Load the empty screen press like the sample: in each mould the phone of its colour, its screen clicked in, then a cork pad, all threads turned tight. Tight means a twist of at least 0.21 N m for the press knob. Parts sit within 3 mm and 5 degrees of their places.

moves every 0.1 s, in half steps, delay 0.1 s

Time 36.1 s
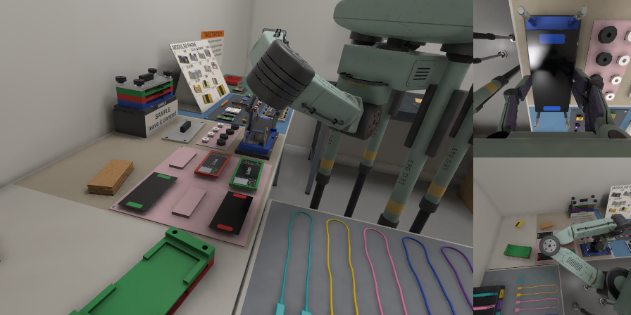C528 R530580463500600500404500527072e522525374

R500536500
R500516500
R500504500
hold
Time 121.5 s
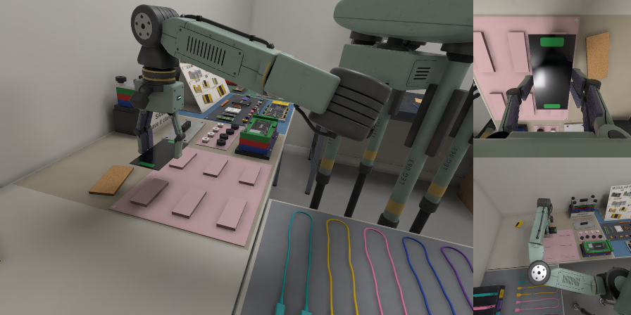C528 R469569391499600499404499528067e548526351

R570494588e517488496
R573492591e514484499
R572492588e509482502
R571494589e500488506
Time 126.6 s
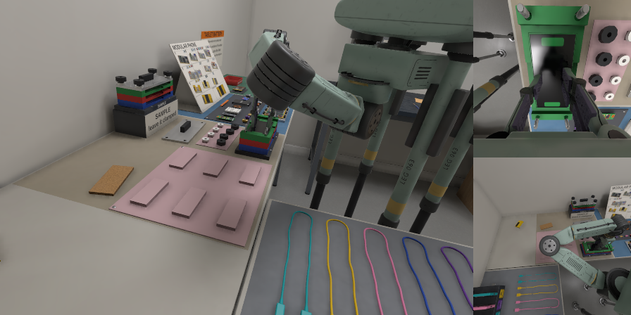C528 R530576464499600500404499527037e522523374

hold
R500508500498500499504
R494484498498500499533e507488498
R473458480501498498500
R448438459501496498500
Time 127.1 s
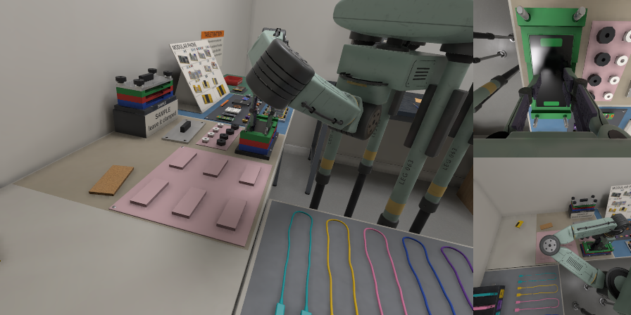C528 R527572462500600500404500526047e524522372

R429446445500494500500
R417460437500494500500e530516462
R414478432500494500500e532516462
R412492431499494502500e540494468
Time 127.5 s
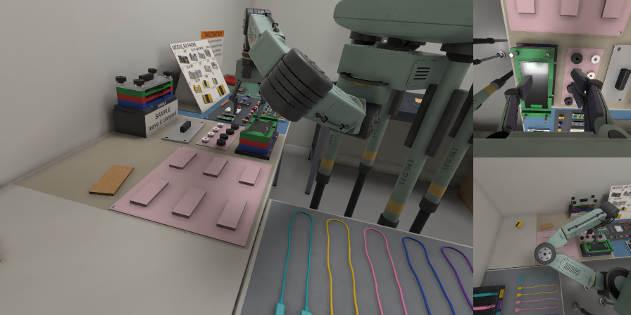C528 R511564450501600501403500522070e530526364

R409504431499494502500e536490476
R408510429499494502500e522506480
R412520431499494502500e509522484
R411526432499494502500e505520488
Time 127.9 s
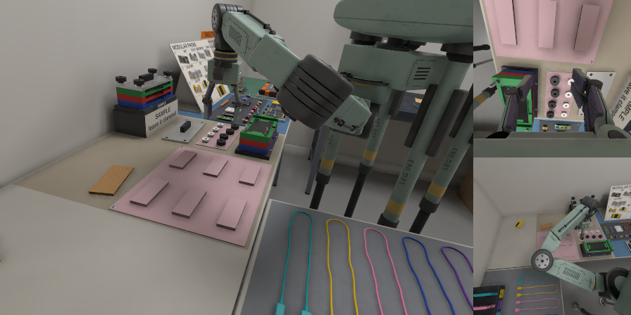C528 R492566435501600501402501518070e535527359

R414528435499494502500e512492495
R414528435499494502500e507492498
R414526432497494503500e494508500
R411528432497494503500e486518504
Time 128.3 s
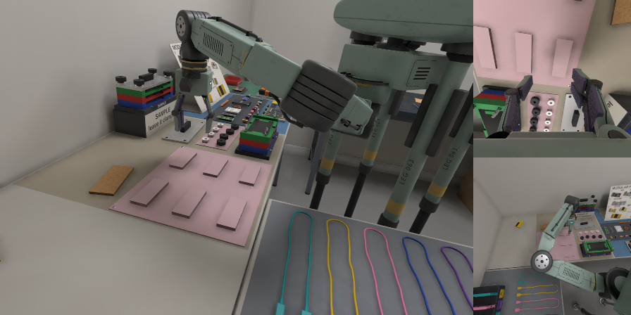C528 R473571421501600500401501514070e536528359

R412530433499494502500e479520509
R412530433500494503500e477518512
R414528435500494503500
R412528433499494502500
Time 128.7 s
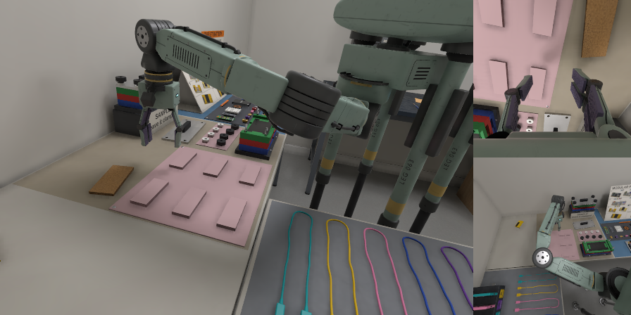C528 R455577407501600501400501509070e531532361

R409530434499494502500
R416530439497494503500e463516531
R428526446497494503500e464512533
R444524461e471512528
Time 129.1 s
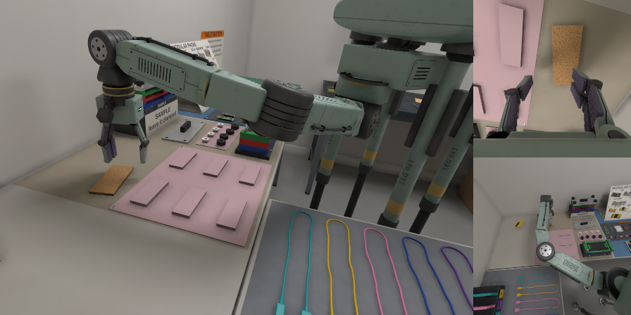C528 R438583394501600500400501505070e522536368

R467522477e484510515
R485518493
R496510499
R499506502
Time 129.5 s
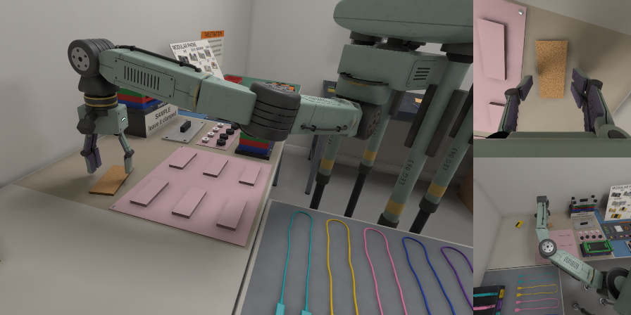C528 R433587391501600500400501505070e520538370

hold
hold
hold
R501512498500498500500
R501522496
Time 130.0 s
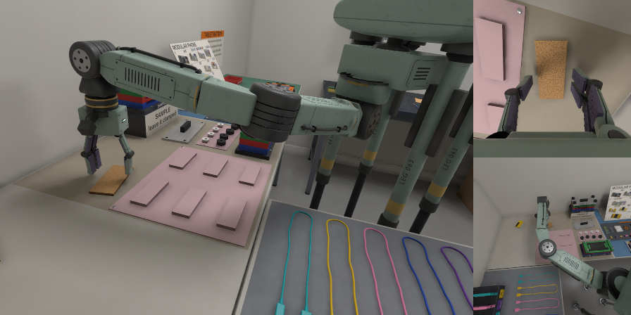C528 R433587391500600500400500504070e520539370

R501526496
R501522498
hold
hold
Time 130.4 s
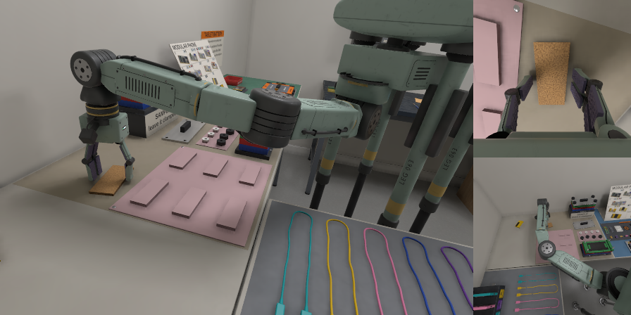C528 R434592391500600500400500504070e521541369

R500500500
R500500500500500500482
hold
hold
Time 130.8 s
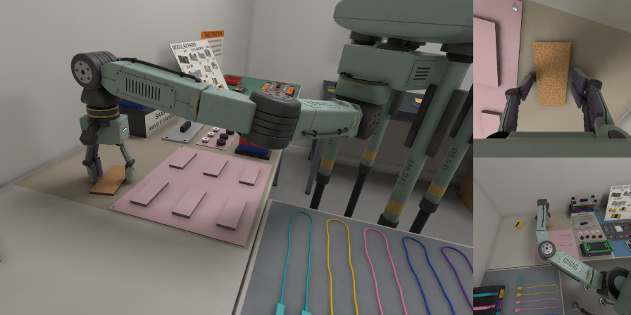C528 R434592391500600500400500504064e521541369

hold
hold
hold
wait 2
R500478500
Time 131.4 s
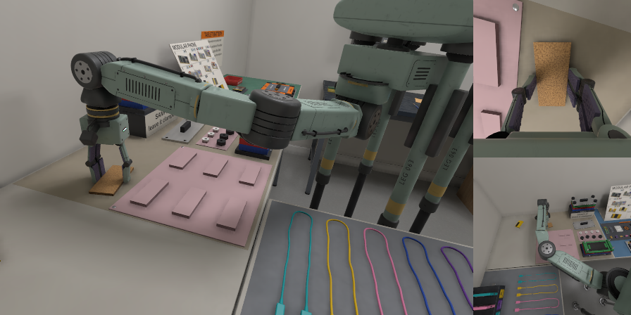C528 R434592391500600500400500504055e521541369

R500450500
R503420503e501456511
R509404508e505446512
R533416526500502500500e521456494
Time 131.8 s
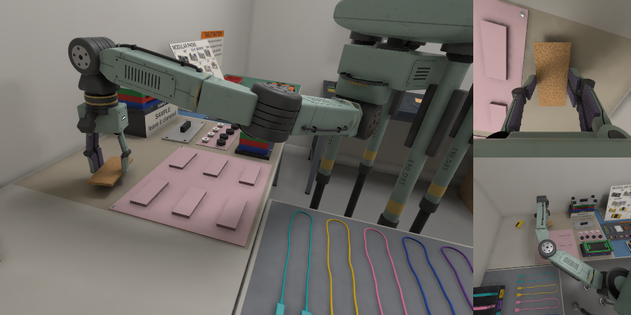C528 R434580391500600500400500504055e521534371

R561444549500504500500e535470474
R580470563500506500500e545480462
R588484567501506498500e545488462
R589494568503506497500e536492470
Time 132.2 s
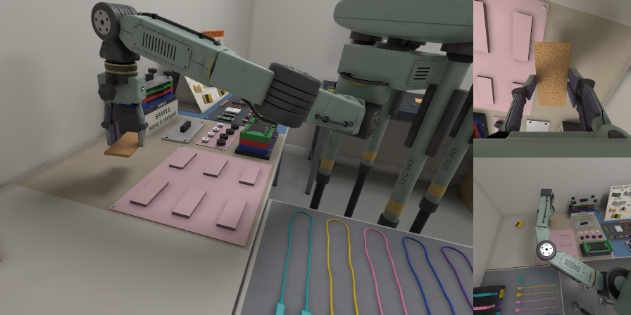C528 R447570401499600499400499507055e529529364

R589494571503506497500e531492476
R589492571501508498500e527492481
R588492569501508498500e523492485
R589494571501506498500e518490491
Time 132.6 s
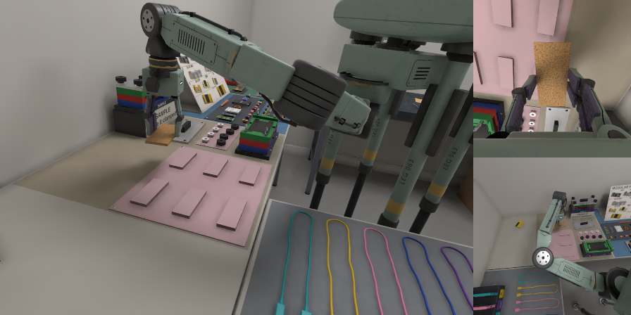C528 R466568415499600500401499512055e536526359

R589494571501506498500e515488495
R591492572501506498500e511484499
R589492568500506497500e506484502
R589492571503506497500e502482507
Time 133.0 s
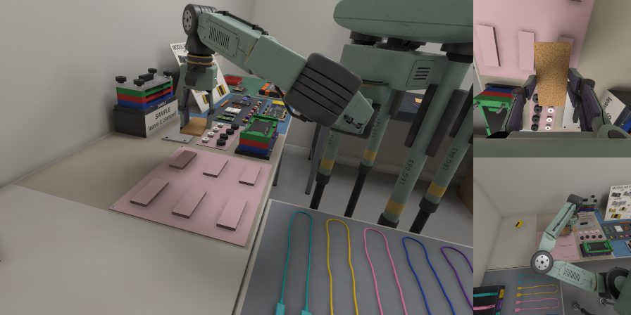C528 R485566430499600499401499516055e538523359

R589494571503506497500e498480512
R589494571501506498500e493478515
R589496571501506498500e488478521
R589498571501508498500e480480527
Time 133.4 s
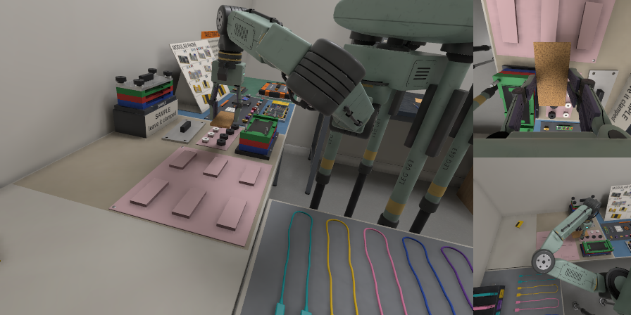C528 R504565444499600499402499521055e537518362

R588500569e459502533
R588502569501506498500e452502541
R585508567503506497500e450504547
R564526549503506497500e449522541
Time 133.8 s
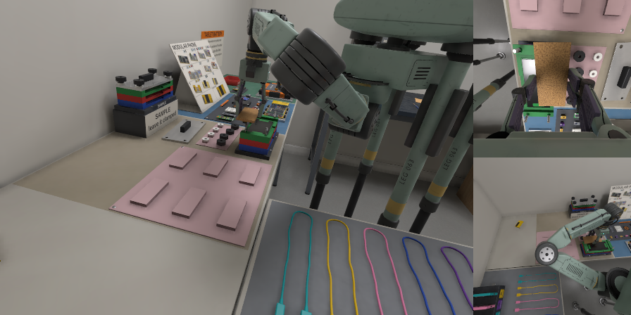C528 R522565458499600499403499525055e529516371

R539544531e461528527
R517546514e480522512
R506534505
R502520501500500500500
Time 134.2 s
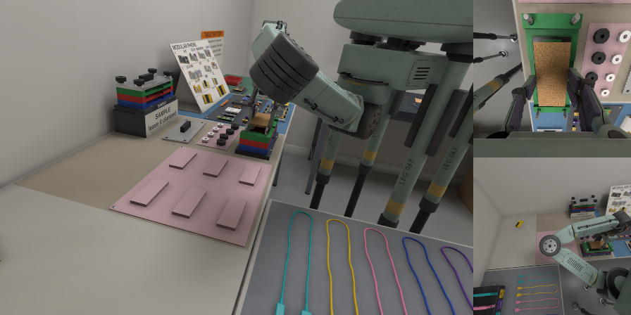C528 R530573464500600500404500527055e523521374

hold
hold
hold
R500504500
R500508500
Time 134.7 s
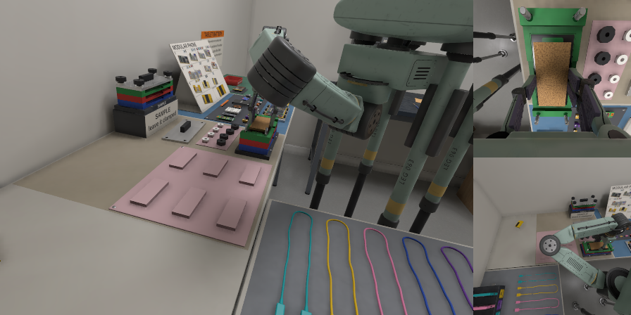C528 R530574464500600500404500527055e523521374

R500508500
R500508500
hold
hold
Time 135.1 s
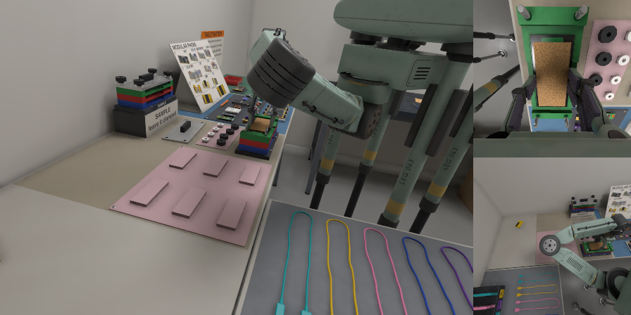C528 R530576464500600500404500527055e523522374

hold
hold
R500502500500500500511
hold
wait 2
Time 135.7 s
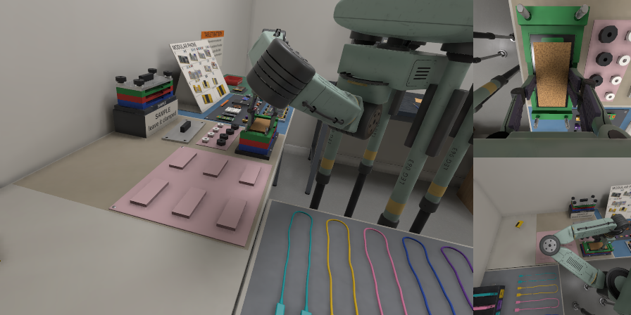C528 R530576464500600500404500527064e523522374

hold
hold
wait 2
R496476502
R487454502500500500470
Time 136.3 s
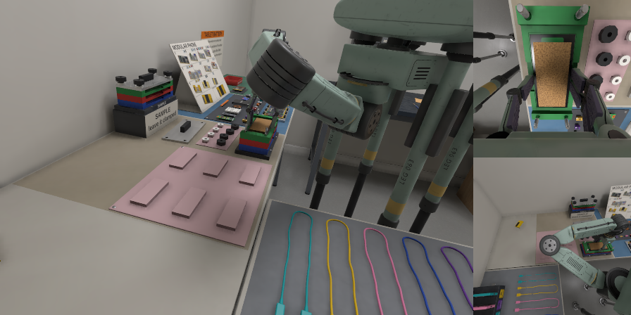C528 R529574464500600500404500527066e523522374

R454452508500498500500
R418464517e489490519
R395484521500496500500e480498527
R388500523e474506530
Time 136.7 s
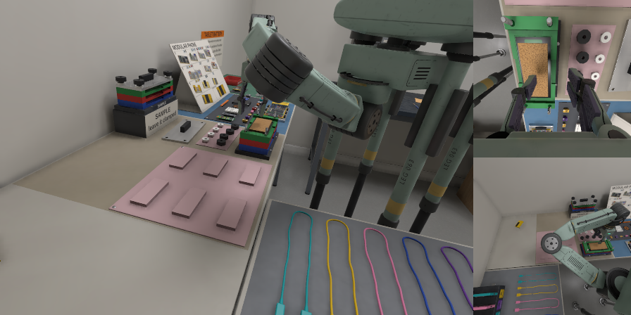C528 R514567467501600500403501525048e521520378

R388512520499496502500e472512534
R387520522e469516537
R386526523500496503500e466520540
R386530523e467520542
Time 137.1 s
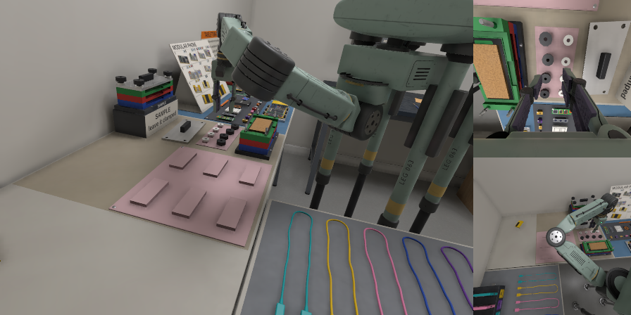C528 R491570472501600500403501523036e514523386

R388532523500496503500e468522544
R392534522500496503500e468524547
R406532518e474520543
R425530515500498503500
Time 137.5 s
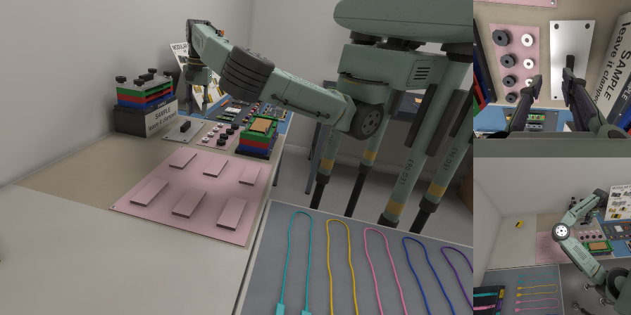C528 R469577477501600500402501521036e507528396

R457524508
R483518504
R497512500
R500508500
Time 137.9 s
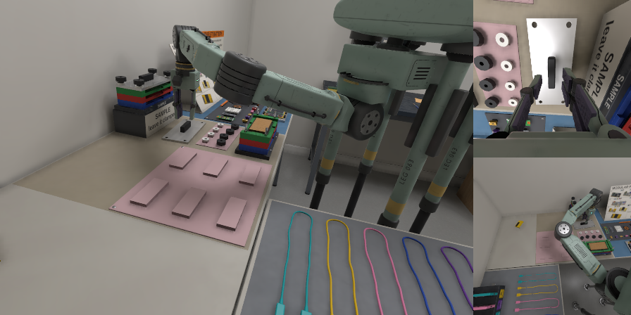C528 R464581478500600500402500520036e506531399

hold
R499502502
hold
hold
R502512501
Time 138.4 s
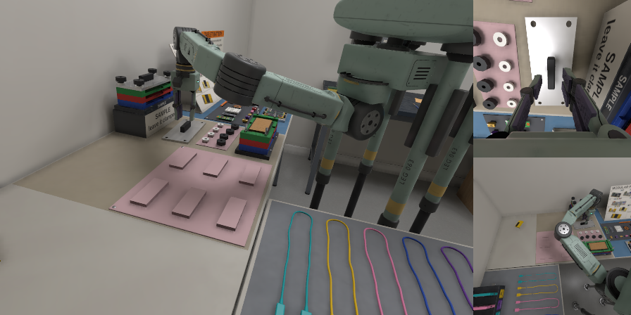C528 R463581478500600500402500520036e506531399

R502524501
R502532501
R500530500
R501528498500498500500e501510493
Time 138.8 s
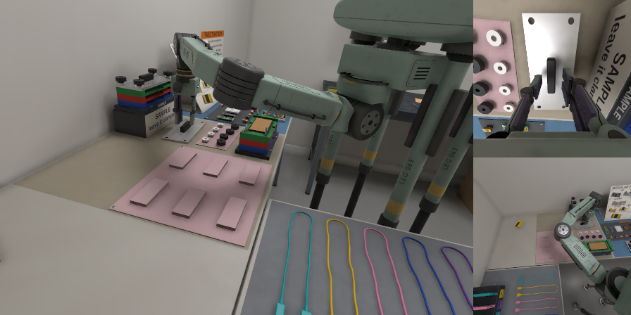C528 R464587478500600500402500520036e505534398

R501522498e501504496
R500512500
hold
hold
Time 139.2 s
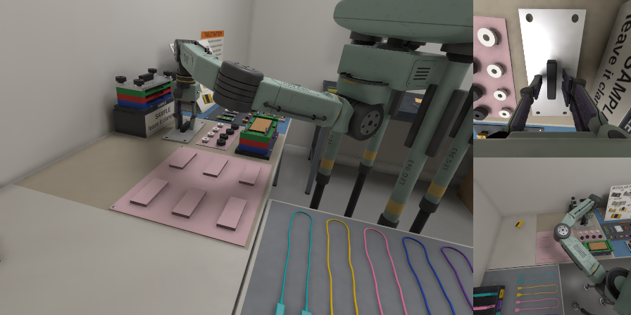C528 R464590478500600500402500519036e505535398

R500500500500500500464
hold
hold
hold
hold
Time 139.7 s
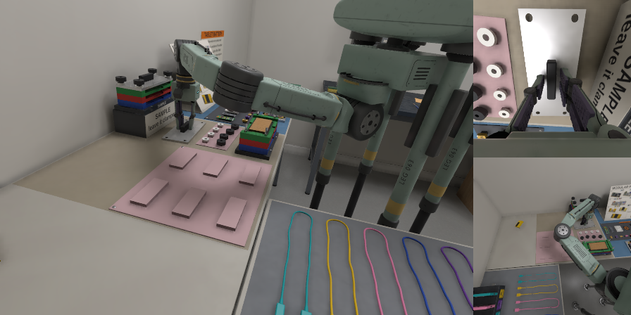C528 R464590478500600500402500519020e505535398

hold
hold
hold
hold
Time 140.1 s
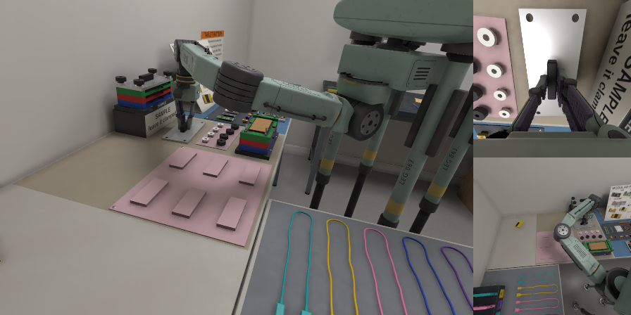C528 R464590478500600500402500519016e505535398

hold
hold
hold
R500476500
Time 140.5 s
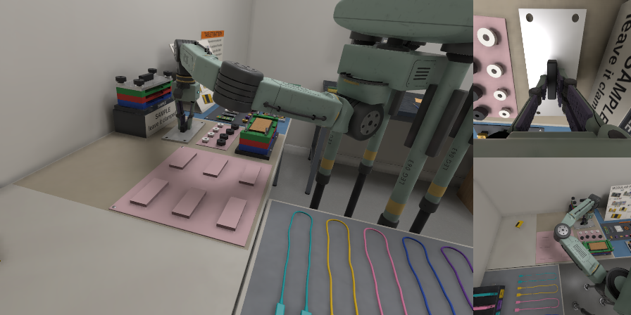C528 R464590478500600500402500519015e505535398

R500452500
R503418500e508460506
R510400498e513448506
R539408494500502500500e519454490
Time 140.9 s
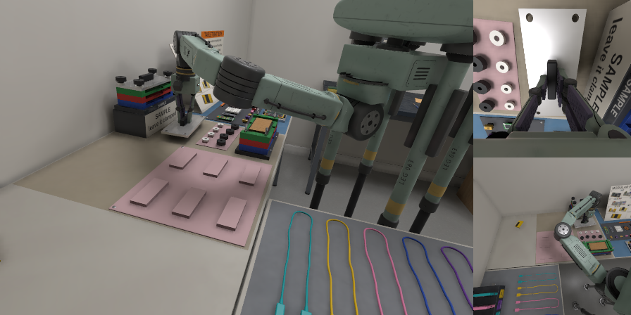C528 R464578478500600500402500519015e507528399

R571436487500504500500e524468468
R595460481500504500500e530474452
R603476477e531480451
R608484478500504497500e533482452
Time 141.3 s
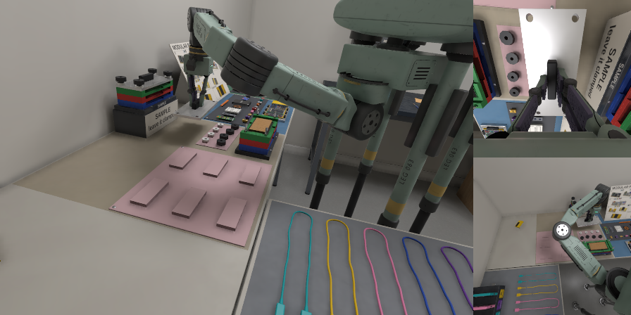C528 R479566475499600500402499521015e512522390

R609486477
R610486478498504499500
R608486478498504499500
R610488478500504497500e530488465
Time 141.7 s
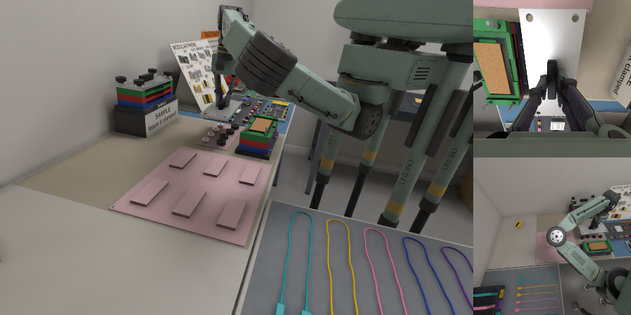C528 R502563470499600500403499524015e519519382

R609490477500504497500e530486468
R599492479e526488475
R587496484498502499500e520490480
R559506490e510498488
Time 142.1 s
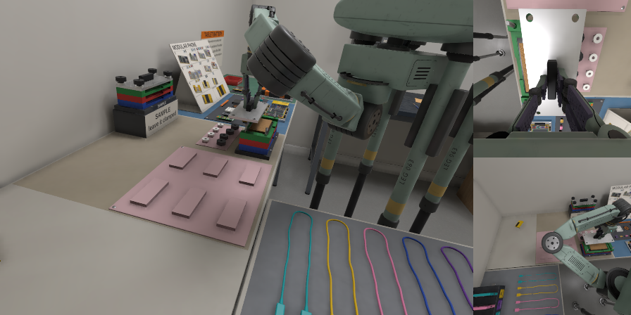C528 R524562465499600500403499526015e524516376

R531516495501502498500e504506493
R510514498
hold
hold
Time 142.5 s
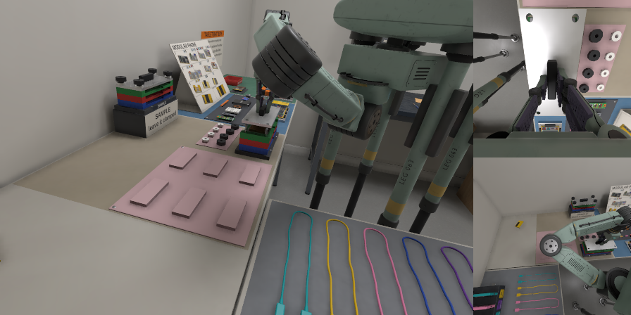C528 R530564464500600500404500527015e525517375

hold
R499504502
R499510502
R500514500
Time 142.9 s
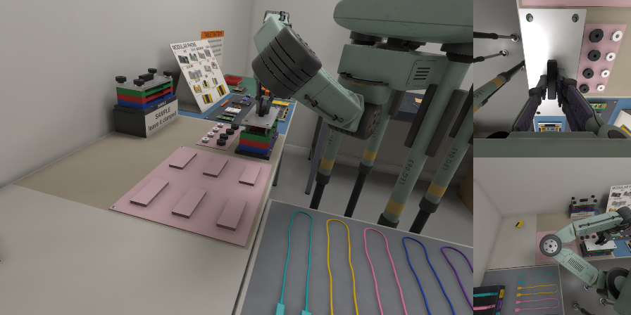C528 R529565464500600500404500527015e524518375

R501514498
R500516500
R500518500
R502518501
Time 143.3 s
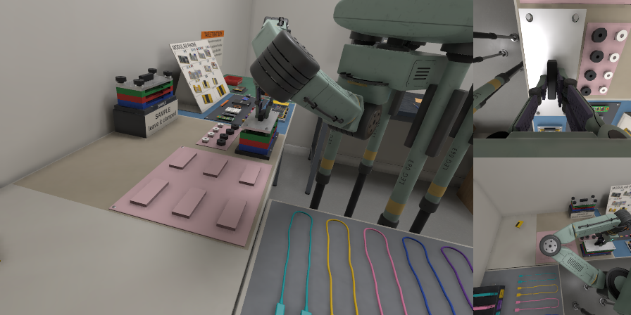C528 R530569464500600500404500527015e524520374

R502514501
R500506500
hold
hold
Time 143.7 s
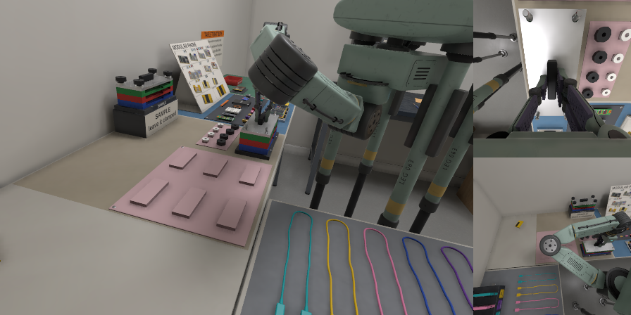C528 R530572464500600500404500527015e523520374

R500498500
R500500500500500500519
hold
hold
hold
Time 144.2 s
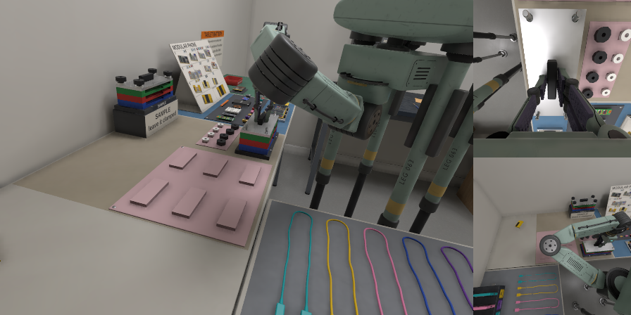C528 R530572464500600500404500527027e523520374

hold
hold
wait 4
R500478500
R493458499e507482504
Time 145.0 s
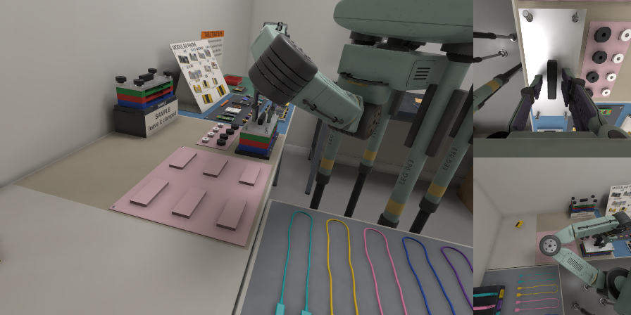C528 R530571464500600500404500527035e524520374

R463452495e508486499
R429466487e503502497
R408494485e494520495
R401522484e488530495
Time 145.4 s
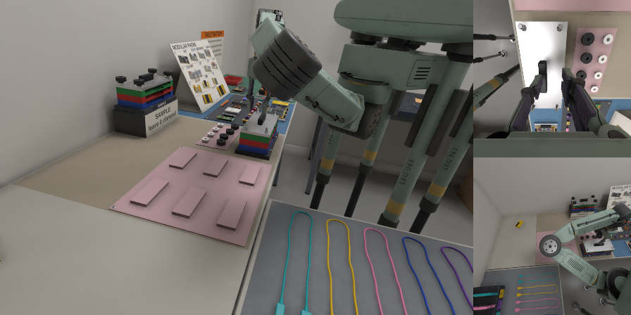C528 R520563462500600500404500527035e524520374

R399542483e485538496
R404552484e484540497
R405558485e484538500
R409556486e485534503
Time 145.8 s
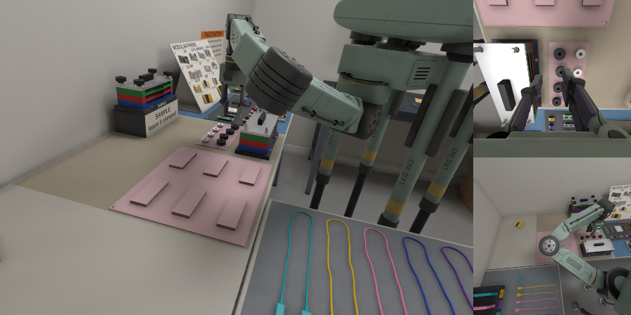C528 R499572459501600500404501527035e521528373

R424552488
R445544490
R470532495
R489520501
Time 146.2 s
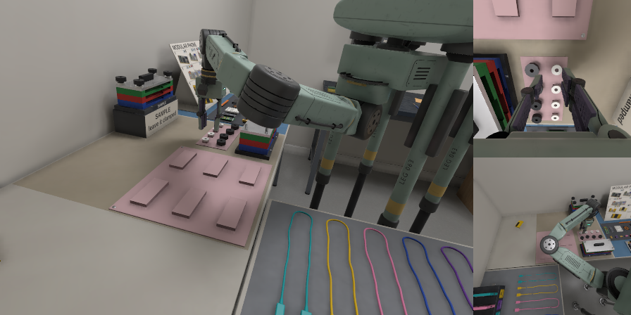C528 R485582457501600500404501527035e518534374

R499510502
R500506500
R500504500500498500500
hold
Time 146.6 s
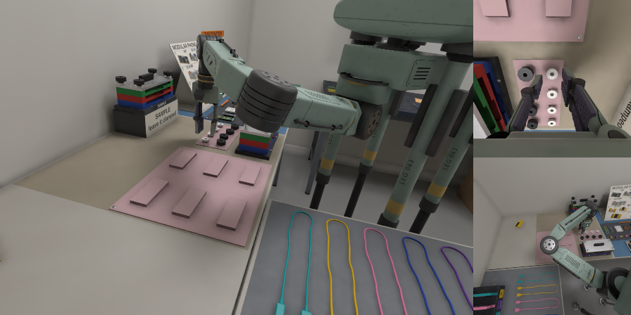C528 R484584457500600500404500527035e518535374

hold
hold
R500514500
R500528500
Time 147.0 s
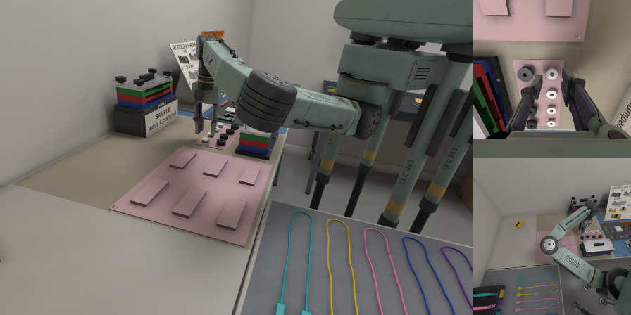C528 R484585457500600500404500526035e518535374

R498530499
R498524499
R500514500e501500498
hold
